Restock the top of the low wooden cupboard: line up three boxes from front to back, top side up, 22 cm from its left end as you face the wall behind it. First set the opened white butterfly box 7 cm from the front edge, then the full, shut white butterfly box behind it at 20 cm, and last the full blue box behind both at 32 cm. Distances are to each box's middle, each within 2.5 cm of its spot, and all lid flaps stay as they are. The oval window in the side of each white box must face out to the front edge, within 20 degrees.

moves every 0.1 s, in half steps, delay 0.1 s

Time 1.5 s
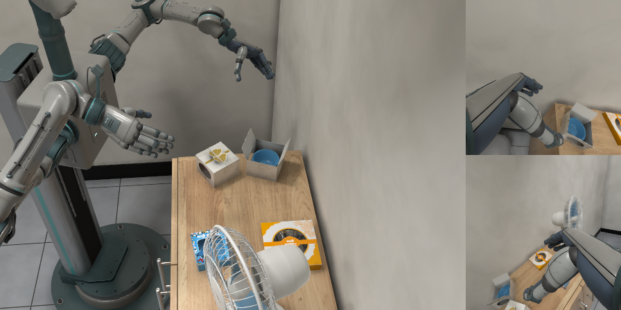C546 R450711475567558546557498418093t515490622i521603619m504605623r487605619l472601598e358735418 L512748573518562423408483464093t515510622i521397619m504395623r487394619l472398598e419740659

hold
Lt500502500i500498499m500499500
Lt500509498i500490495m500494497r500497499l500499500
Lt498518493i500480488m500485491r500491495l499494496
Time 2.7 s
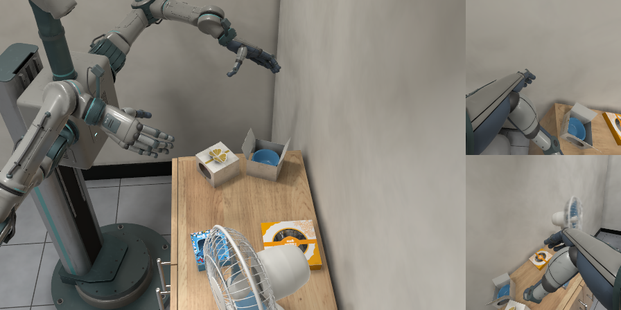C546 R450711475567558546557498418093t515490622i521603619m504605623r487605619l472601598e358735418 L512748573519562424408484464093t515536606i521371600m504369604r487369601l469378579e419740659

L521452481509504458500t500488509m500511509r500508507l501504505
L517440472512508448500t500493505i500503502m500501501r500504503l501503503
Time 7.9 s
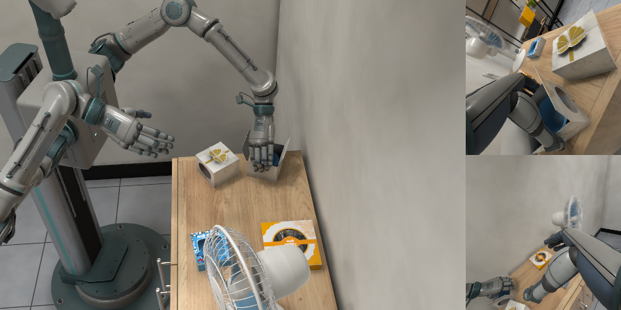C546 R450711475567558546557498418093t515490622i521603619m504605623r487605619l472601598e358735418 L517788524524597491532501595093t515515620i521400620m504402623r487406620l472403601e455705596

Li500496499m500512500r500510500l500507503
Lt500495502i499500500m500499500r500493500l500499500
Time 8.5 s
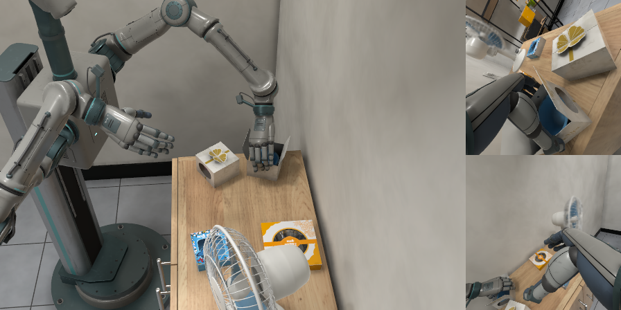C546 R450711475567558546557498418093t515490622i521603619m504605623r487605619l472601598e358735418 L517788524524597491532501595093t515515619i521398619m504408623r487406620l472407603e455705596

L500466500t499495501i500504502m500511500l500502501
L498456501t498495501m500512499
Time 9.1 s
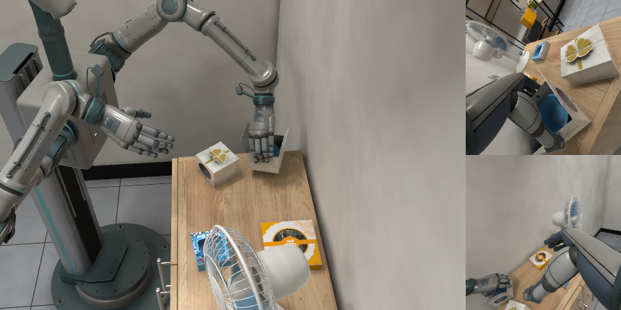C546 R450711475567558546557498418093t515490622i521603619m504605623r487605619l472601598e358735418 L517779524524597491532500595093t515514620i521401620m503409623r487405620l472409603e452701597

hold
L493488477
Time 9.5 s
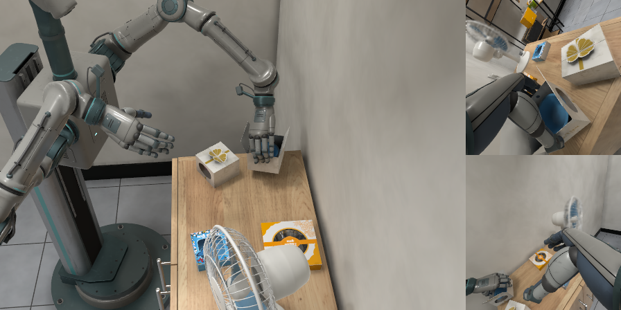C546 R450711475567558546557498418093t515490622i521603619m504605623r487605619l472601598e358735418 L516779522524597491532501595093t515514620i521401621m503409623r487405620l472409603e452701595

L477480406499492498500
L472484399499488498500
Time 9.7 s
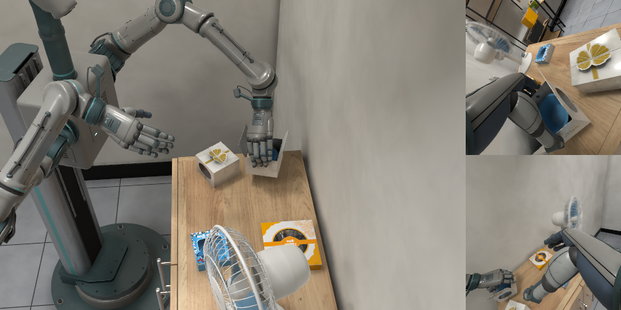C546 R450711475567558546557498418093t515490622i521603619m504605623r487605619l472601598e358735418 L515776517524597491532501595093t515514620i521401621m503409623r487405620l472409603e451699590

L464486402500484500500
L448492411500482500500
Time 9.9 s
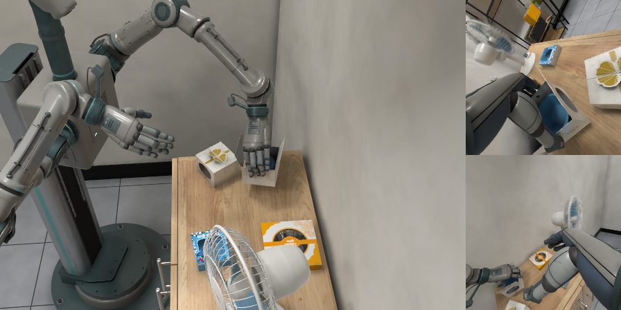C546 R450711475567558546557498418093t515490622i521603619m504605623r487605619l472601598e358735419 L511774503525597493527500596093t515514620i521401621m503409623r487405620l472409603e450698583

L429500422499484498500
L412508439499484498500
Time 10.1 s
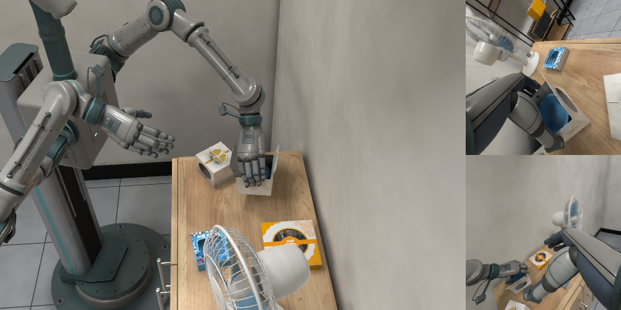C546 R450711475567558546557498418093t515490622i521603619m504605623r487605619l472601598e358735419 L508773496525597494522500598093t515514620i521401621m503409623r487405620l472409603e446696576

L406514461500484500500
L403520475498484501500i499503501m502510500
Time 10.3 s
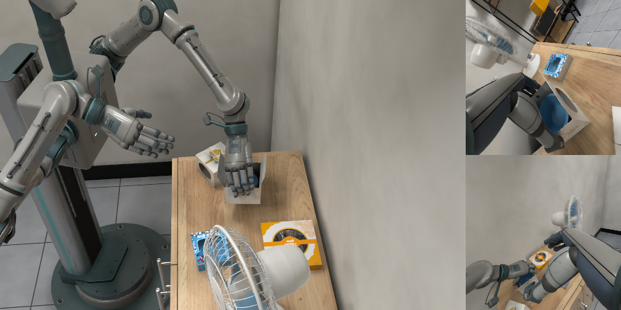C546 R450711475567558546557498418093t515490622i521603619m504605623r487605619l472601598e358735419 L499774488526597496516500599093t515514620i521401621m503409623r487405620l472409603e441692572

L406524485498484501500
L414524488500486500500
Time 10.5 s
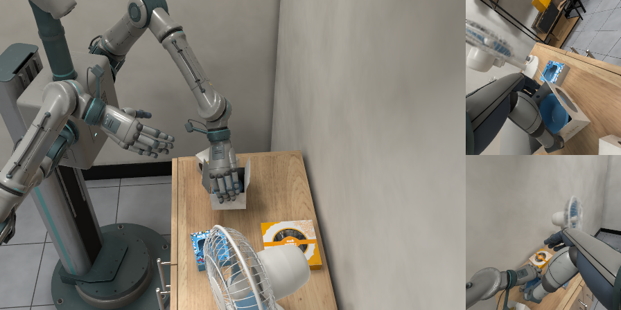C546 R450711475567558546557498418093t515490622i521603619m504605623r487605619l472601598e358735418 L488775484526597497509500600093t515514620i521401621m503409623r487405620l472409603e435688570

L425526490500488500500
L450534493500492500500
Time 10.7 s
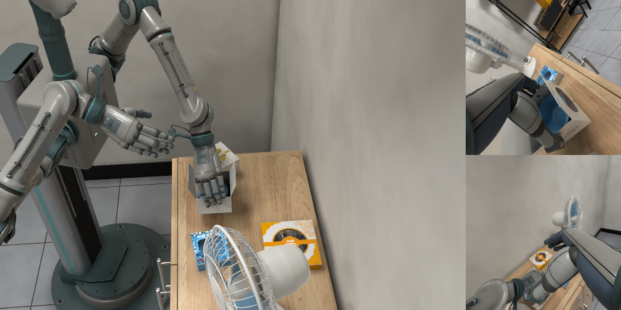C546 R450711475567558546557498418093t515490622i521603619m504605623r487605619l472601598e358735418 L478778483526597499503501600093t515514620i521401621m505409623r487405620l472409603e429685568

L473540497501494502500
L492536501
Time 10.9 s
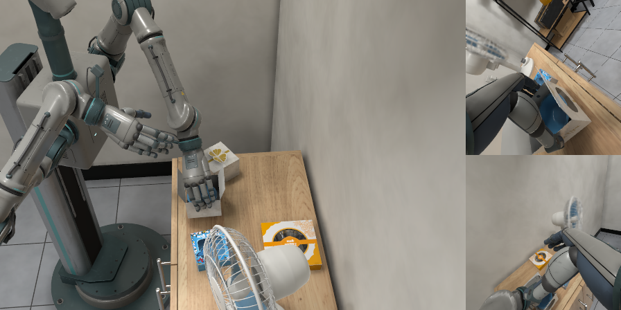C546 R450711475567558546557498418093t515490622i521603619m504605623r487605619l472601598e358735418 L470783482526596500498501600093t515514620i521401621m505409624r487405620l472409603e426684566

L498530501
L500516500
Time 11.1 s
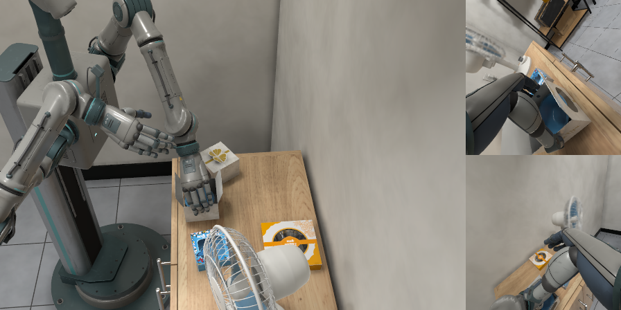C546 R450711475567558546557498418093t515490622i521603619m504605623r487605619l472601598e358735419 L469787482525597501497500600093t515514620i521401621m505409624r487405620l472409603e427685564

hold
hold
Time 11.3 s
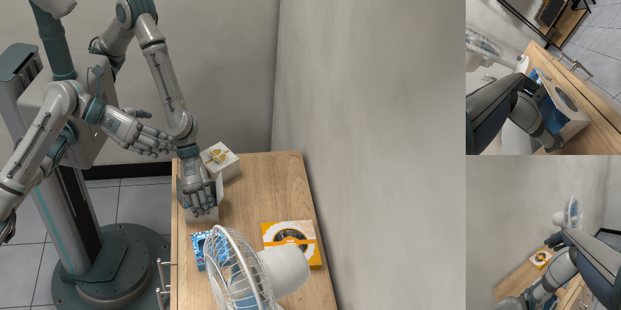C546 R450711475567558546557498418093t515490622i521603619m504605623r487605619l472601598e358735418 L469788482525597500497501600093t515514620i521401621m505409624r487405620l472409603e429686564

Li501504501m499510499
Lt497496501i501503501m500508500
Lt500499500i500501500m500503500
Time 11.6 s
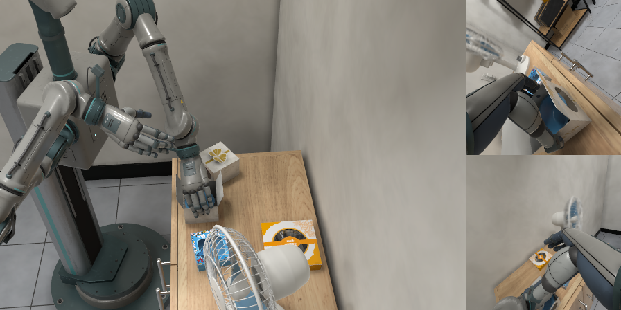C546 R450711475567558546557498418093t515490622i521603619m504605623r487605619l472601598e358735418 L469788482525597500497501600093t515514620i520401621m505409624r487405620l472409603e429686564

Lt500501499i500498499m501499500r500499500l500499500
Lt499503498i500497499m501497500r500496500l500497499
Lt501505497i500495498m500495500l500495498
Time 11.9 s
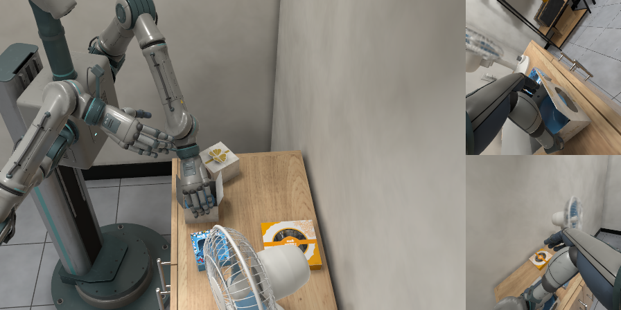C546 R450711475567558546557498418093t515490622i521603619m504605623r487605619l472601598e358735418 L469788482525597500497500600093t515515620i521401620m505408624r487405620l472409603e429686564

Lt504510495i500487493m500477494r500485496l499483490
L500500500t501508497i500489494m499481495r500485495
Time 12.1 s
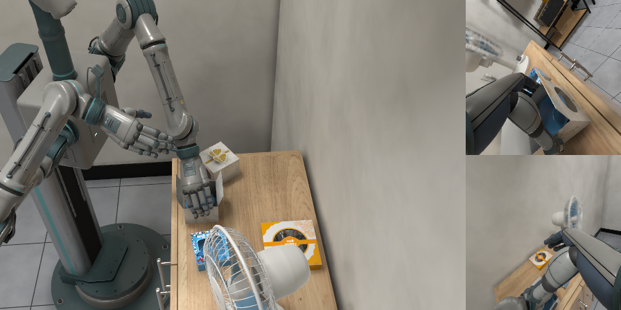C546 R450711475567558546557498418093t515490622i521603619m504605623r487605619l472601598e358735418 L469789482525597500497500600093t515518618i521397619m505405624r487402620l472405602e429686564

Lt499501499i500493496l500489493
L500496500t500494502r500494498
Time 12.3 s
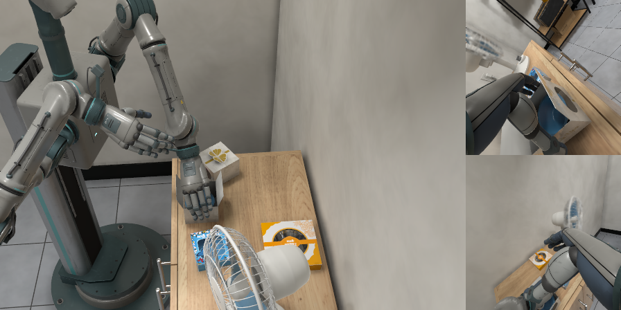C546 R450711475567558546557498418093t515490622i521603619m504605623r487605619l472601598e358735418 L469789482525597500497500600093t516524615i521388614m505389619r487390616l471393595e429686564

L500474500l500499499
L500448504499498498500i500501500
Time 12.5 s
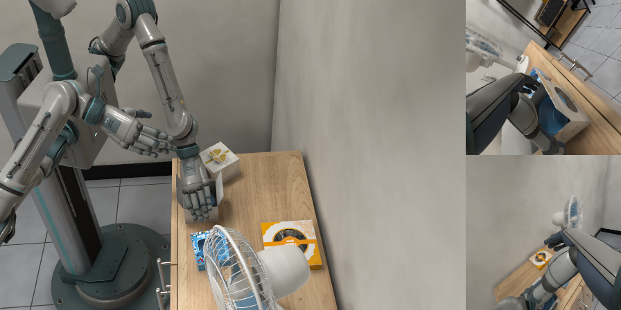C546 R450711475567558546557498418093t515490622i521603619m504605623r487605619l472601598e358735418 L469788482525597500497500600093t516520617i521388614m504387619r487387615l472391593e429686564

L503430520500488494500t499499501
L505426535501478491500e405460503
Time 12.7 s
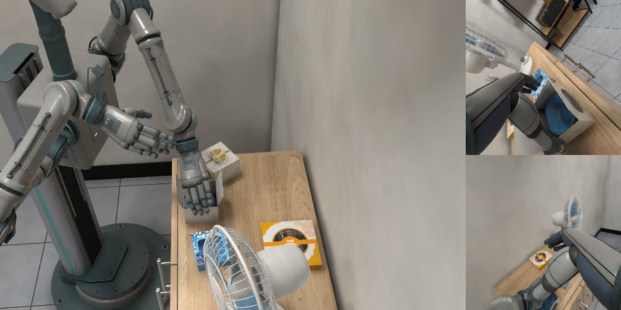C546 R450711475567558546557498418093t515490622i521603619m504605623r487605619l472601598e358735419 L469783482526597500496501600093t517518617i521388614m504387619r487386615l472391593e425683566

L505446535501480491500
L504470528502486493500
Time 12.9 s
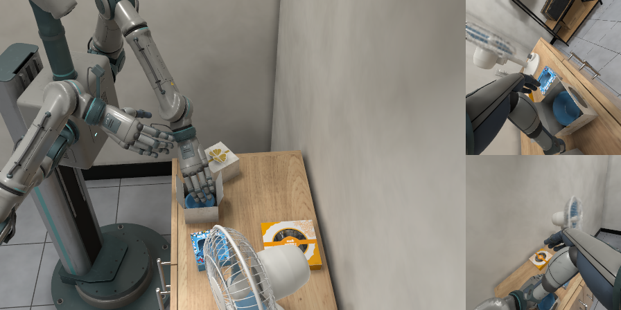C546 R450711475567558546557498418093t515490622i521603619m504605623r487605619l472601598e358735418 L470775486529596503488501599093t516518618i521389614m504387619r487386615l472391593e415679566

L507484525502488495500e468492506
L508488527503488497500e487492516
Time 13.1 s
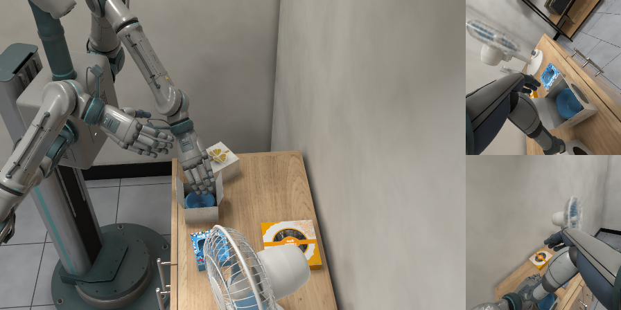C546 R450711475567558546557498418093t515490622i521603619m504605623r487605619l472601598e358735418 L470771489532595505483501599093t515518618i521389614m504387619r487386615l472391593e409677567

L506486526503490497500e502490527
L503484525500490496500e509490535
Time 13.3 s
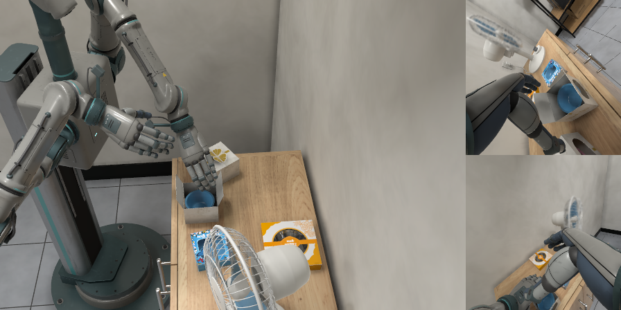C546 R450711475567558546557498418093t515490622i521603619m504605623r487605619l472601598e358735419 L471770492533594507478500598093t515518618i521389614m504387619r487386615l472391593e408676569

L506486528500488496500e510494537
L512488532502486495500e510494537
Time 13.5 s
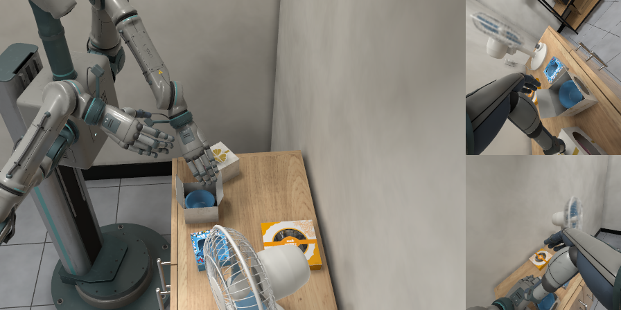C546 R450711475567558546557498418093t515490622i521603619m504605623r487605619l472601598e358735418 L472768496534594509474501597093t515518618i521389614m504387619r487386615l472391593e409675572

L516490535504484494500e509496535
L516490537504484494500e509496535
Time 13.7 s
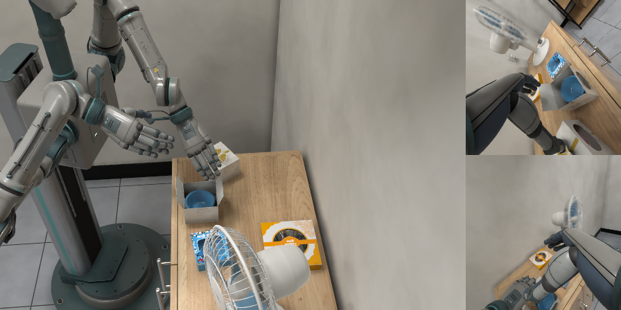C546 R450711475567558546557498418093t515490622i521603619m504605623r487605619l472601598e358735418 L473766499536593512469500595093t515518618i521389614m504387619r487386615l472391593e410674577

L518490540503484492500e508496533
L530498555503478490500e506496526
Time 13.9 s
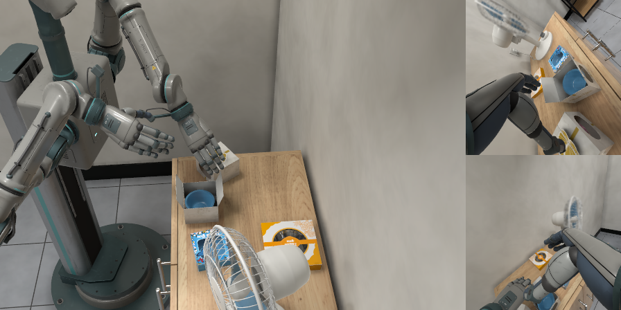C546 R450711475567558546557498418093t515490622i521603619m504605623r487605619l472601598e358735418 L475766503537592514464500593093t515518618i521389614m504387619r487386615l472391593e411674580

L544510569506470489500e503500514
L547520566506468489500e499502492
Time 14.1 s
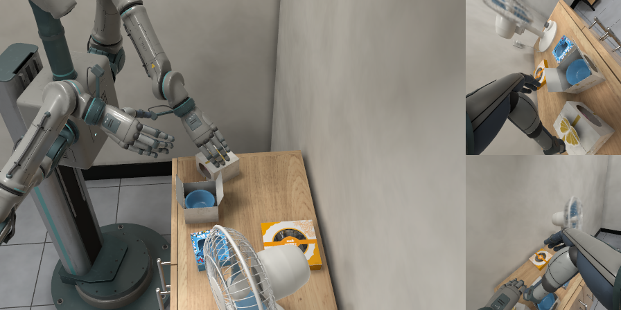C546 R450711475567558546557498418093t515490622i521603619m504605623r487605619l472601598e358735418 L479765511539590520454500589093t515518618i521389614m504387619r487386615l472391593e412674584

L539530551506472489500e497504471
L523540532506484493500e507506467
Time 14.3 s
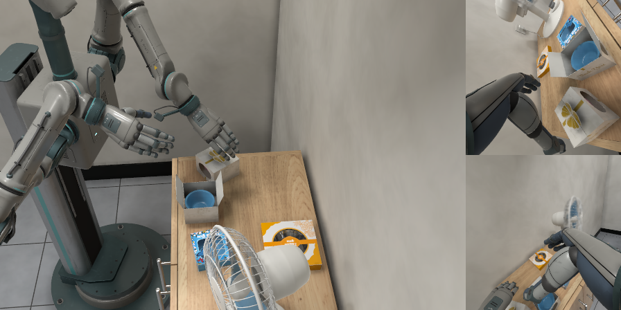C546 R450711475567558546557498418093t515490622i521603619m504605623r487605619l472601598e358735418 L484768518540588526444500583093t515518618i521389614m504387619r487386615l472391593e412674583

L509544512e519508476
L501528502500498500500e514506486
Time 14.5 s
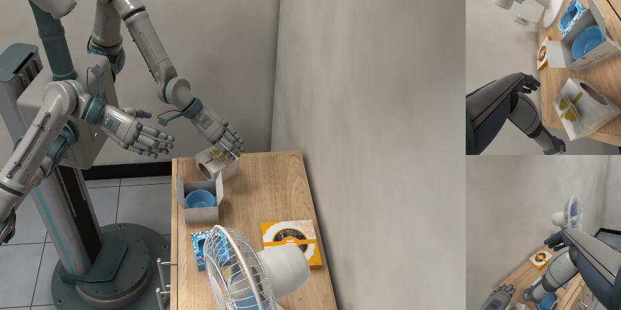C546 R450711475567558546557498418093t515490622i521603619m504605623r487605619l472601598e358735419 L486771520540587530441500581093t515518618i521389614m504387619r487386615l472391593e412674580

L500510500e504504494
hold
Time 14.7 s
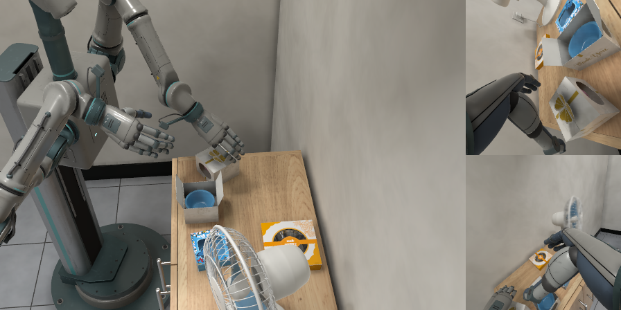C546 R450711475567558546557498418093t515490622i521603619m504605623r487605619l472601598e358735418 L486775521540587530440500580093t515518618i521389614m504387619r487386615l472391593e414675578

hold
hold
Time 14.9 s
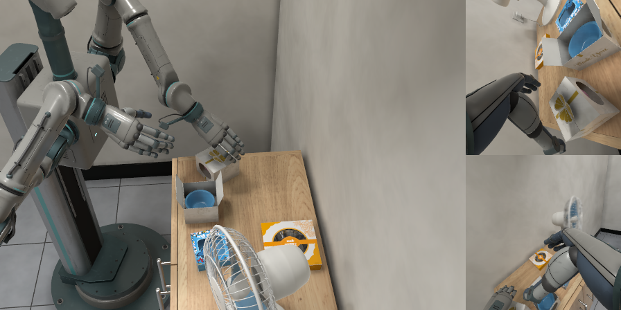C546 R450711475567558546557498418093t515490622i521603619m504605623r487605619l472601598e358735418 L486775521540587530440500580093t515518618i521389614m504387619r487386615l472391593e414675578

hold
L500520504t499505498i500495497m500495496r500495496l500496496e517506500
L498540507e540512504
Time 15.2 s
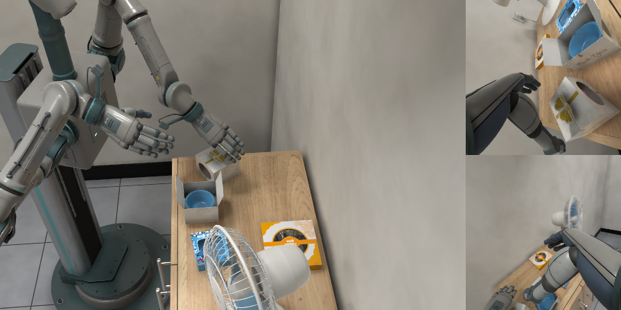C546 R450711475567558546557498418093t515490622i521603619m504605623r487605619l472601598e358735418 L486775521540587530440500580093t515518618i521389614m504387619r487386615l472391593e414675578

L500548504t499504498e554518507
L501548502t500502499m500498499e554522507
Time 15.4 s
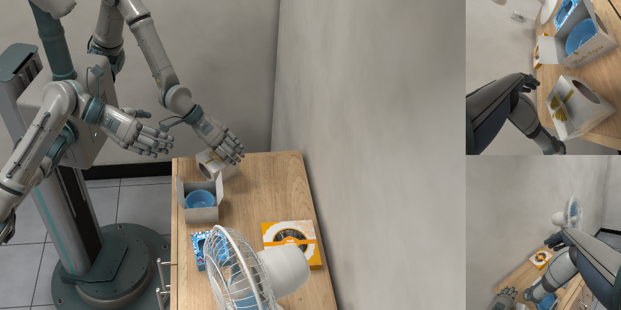C546 R450711475567558546557498418093t515490622i521603619m504605623r487605619l472601598e358735419 L486779521540587530440500580093t515522617i521385612m504384616r487383612l472388591e418676579

L501540502e541520501
L500528500e526514496
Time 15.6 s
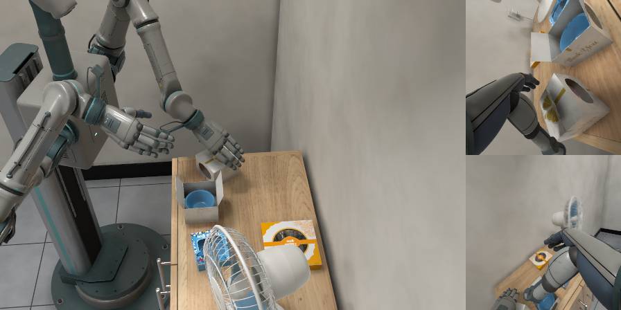C546 R450711475567558546557498418093t515490622i521603619m504605623r487605619l472601598e358735418 L486784522540587530440500580093t514523616i521384611m504382615r487381611l472387590e424679579

L500514500e513508495
Le504502499
